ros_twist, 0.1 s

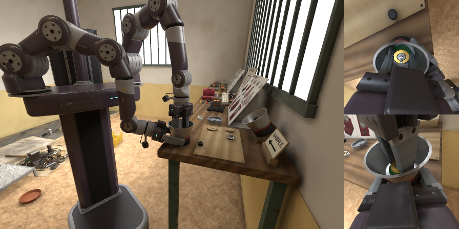R 357 262 22, 52 79 -33, 83 -55 0, 84. L 360 265 53, 0 0 -100, -4 -100 0, 41. Base. Camera 808 -161 332, -73 61 -31, 64 77 0

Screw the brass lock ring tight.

right_twist: {linear: {x: 0.000, y: 0.000, z: 0.000}, angular: {x: 0.00, y: 0.00, z: 0.00}}
right_gripper: {position: 0.074}
left_twist: {linear: {x: 0.000, y: 0.000, z: 0.000}, angular: {x: 0.00, y: 0.00, z: 0.00}}
left_gripper: {position: 0.030}
cmd_vel: {linear: {x: 0.000, y: 0.000}, angular: {z: 0.00}}
